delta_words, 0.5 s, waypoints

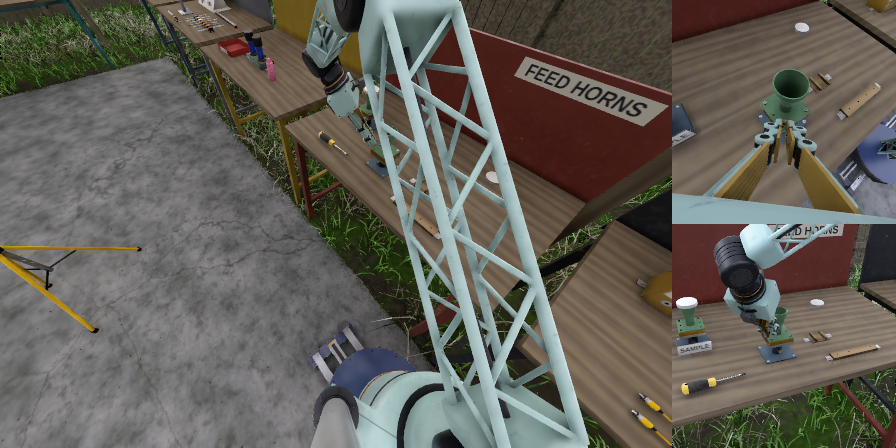R 140 575 789, 56 83 -7, -10 -2 -100, 8. Camera 710, 0 84 55, 100 0 0

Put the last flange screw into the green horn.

R right 1 down 1 away 3 tipaway 1 cw 2 tipleft 1 close 8
